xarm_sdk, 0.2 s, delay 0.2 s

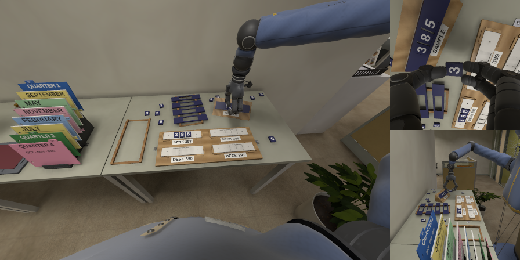R 708 -198 114, 1 0 -100, -98 -20 -1, 29, tips 0 -28 159, 15 24 160, -15 23 161. Base. Head 1 50. Camera 133 -5 606, 64 1 -76, 1 -100 0
arm.set_servo_cartesian([707.6, -198.0, 114.0, -179.3, -0.2, -78.2])
arm.set_gripper_position(161)
arm.move_thumb(0.0, -27.8, 159.2)
arm.move_index(15.2, 23.6, 160.2)
arm.move_middle(-15.2, 23.4, 160.5)
base.move(0.0, 0.0, 0.0)
head.move(0.6, 49.6)

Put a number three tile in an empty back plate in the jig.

arm.set_servo_cartesian([623.6, -165.1, 73.0, -180.2, 0.4, -83.2])
arm.set_gripper_position(80)
arm.move_thumb(0.0, -21.9, 156.7)
arm.move_index(15.2, 18.8, 158.8)
arm.move_middle(-15.2, 18.7, 159.0)
